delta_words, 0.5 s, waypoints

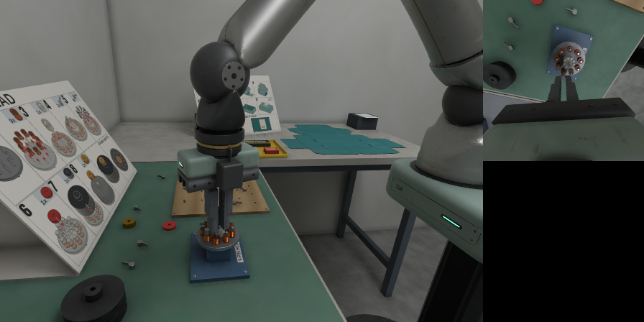R -27 241 363, 0 100 0, 87 0 49, 9. Base. Camera 1133, 1 35 94, 100 -4 0

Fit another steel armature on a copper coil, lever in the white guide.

R down 6 away 2 tipaway 0 close 2 B500500500
